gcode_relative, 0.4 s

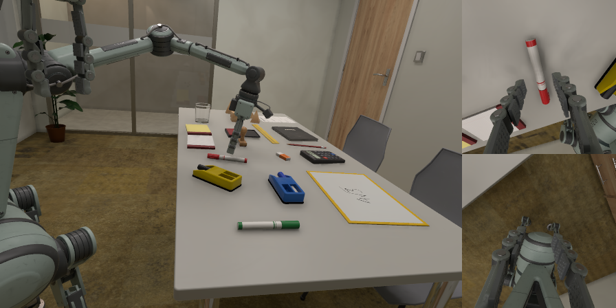R 476 68 290, 0 0 -100, 0 -100 0, 44. L 422 613 57, -17 -10 -98, 50 -86 0, 44. Camera 903 -127 352, -51 79 -35, 81 57 10

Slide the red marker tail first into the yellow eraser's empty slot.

T2 G91 G1 X0.7 Y0.0 Z-27.3 A0.0 B0.2 C0.1 S4.1
